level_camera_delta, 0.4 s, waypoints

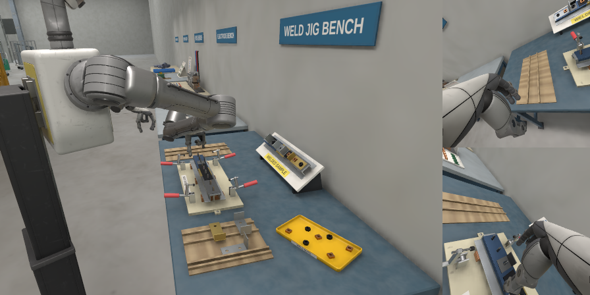R -137 509 1306, 7 99 8, 65 -11 75, 55, tips 10 1 134, 16 97 136, 7 47 80, -11 43 71. L -439 463 1532, 0 100 0, -72 0 -70, 50, tips 13 -18 134, 26 -83 136, 7 -84 136, -11 -44 71. Base. Camera 649, -1 36 93, 100 3 0

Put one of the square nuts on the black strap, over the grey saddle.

R577509417499499500492t500505500i500492494m500500500r500500499 L500500500501499500499t500500500m500499500r500500499 B500500500
